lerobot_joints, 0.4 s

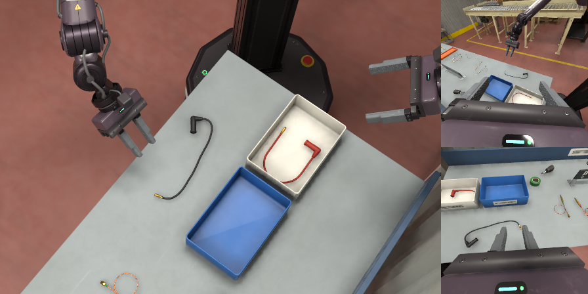R joints 53 98 -80 101 -22 23 -122, 478 -435 163, 56 44 -70, 67 -74 7, 33. L joints 100 41 -88 84 -53 53 -136, 531 17 415, -19 -84 -50, -93 32 -18, 110. Torso joints 836. Camera 1073 -439 1610, -36 11 -93, 15 99 6
{"right_j1.pos": 52.6, "right_j2.pos": 97.7, "right_j3.pos": -80.0, "right_j4.pos": 101.0, "right_j5.pos": -22.3, "right_j6.pos": 23.3, "right_j7.pos": -121.8, "right_grip.pos": 30, "left_j1.pos": 99.6, "left_j2.pos": 41.0, "left_j3.pos": -88.1, "left_j4.pos": 84.1, "left_j5.pos": -52.7, "left_j6.pos": 53.3, "left_j7.pos": -136.4, "left_grip.pos": 100, "t1.pos": 835.5}

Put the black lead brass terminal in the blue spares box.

{"right_j1.pos": 49.6, "right_j2.pos": 79.6, "right_j3.pos": -80.5, "right_j4.pos": 79.4, "right_j5.pos": -22.0, "right_j6.pos": 31.6, "right_j7.pos": -127.8, "right_grip.pos": 30, "left_j1.pos": 99.6, "left_j2.pos": 41.1, "left_j3.pos": -88.0, "left_j4.pos": 84.3, "left_j5.pos": -52.7, "left_j6.pos": 53.3, "left_j7.pos": -136.3, "left_grip.pos": 100, "t1.pos": 835.6}
